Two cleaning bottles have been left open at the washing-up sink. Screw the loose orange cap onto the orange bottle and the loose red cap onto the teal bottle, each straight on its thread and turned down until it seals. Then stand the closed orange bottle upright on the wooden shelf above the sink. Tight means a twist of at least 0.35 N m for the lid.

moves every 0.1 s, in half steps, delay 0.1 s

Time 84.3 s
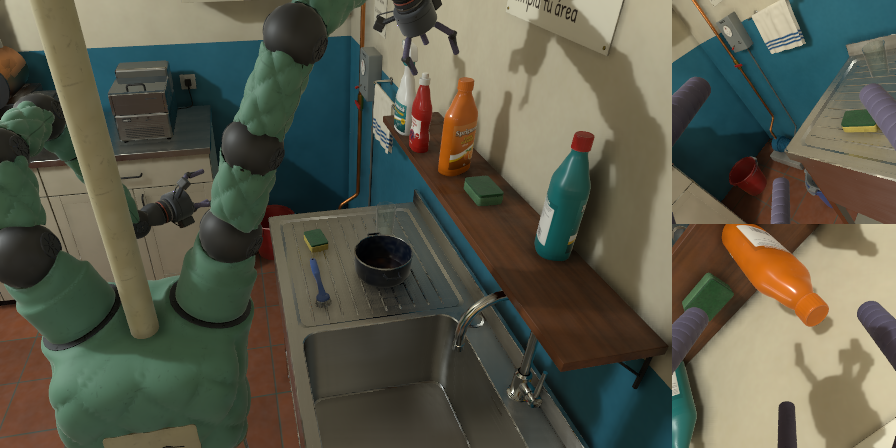C534 R560583552545584530488473595102e487550461 L414683574566500575575500434102e346603509

R499496496
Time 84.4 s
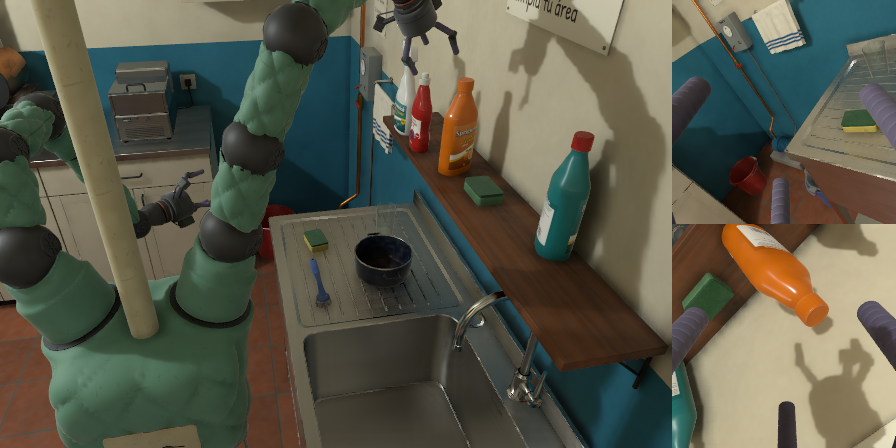C534 R560583552545584530488473595102e487550461 L414683574566500575575500434102e346603509

hold
hold
hold
hold
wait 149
done
